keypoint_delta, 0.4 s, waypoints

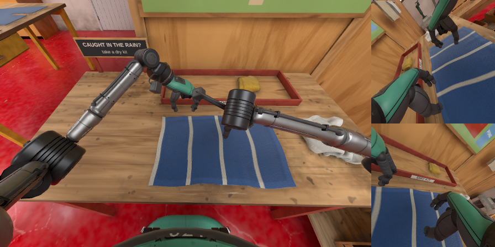R 151 387 285, 1 100 3, 61 -3 79, 51, tips 15 14 124, 24 80 125, 7 80 126, -10 40 66, -22 40 60. L -5 395 390, 0 100 -1, -99 -1 -16, 51, tips 15 -14 124, 24 -80 125, 7 -80 125, -10 -40 66, -21 -39 59. Base. Head 0 46. Camera 1316, 0 78 62, 100 0 0

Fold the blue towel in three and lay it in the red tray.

R391546399482497515511502469t500500500i500500500m500500500l500500500 L548538509496500502506499499t500499500i500500500m500501500r500500500l500500500 B500500500
